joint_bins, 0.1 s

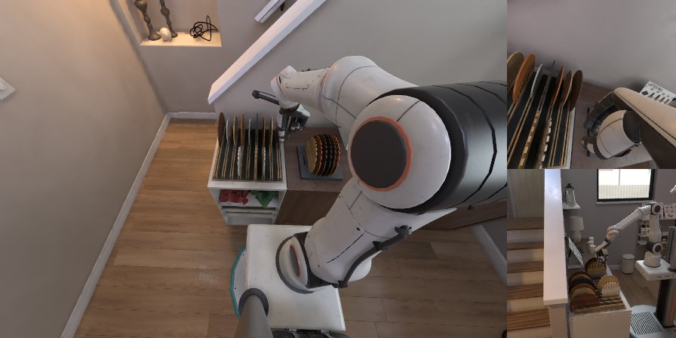R joints -10 2 118 -39 52 39, 553 39 249, -21 4 -98, 86 -47 -20, 13, tips 21 49 177, 34 83 178, 9 84 178, -14 57 94, -30 56 84. Torso joints 578. Base. Camera 11 159 811, 54 2 -84, 3 -100 0

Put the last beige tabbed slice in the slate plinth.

121 130 127 118 137 148 25 128 128 128 128 128 128 128 128 128 128 128 128 128 128 128 128 128 128 128
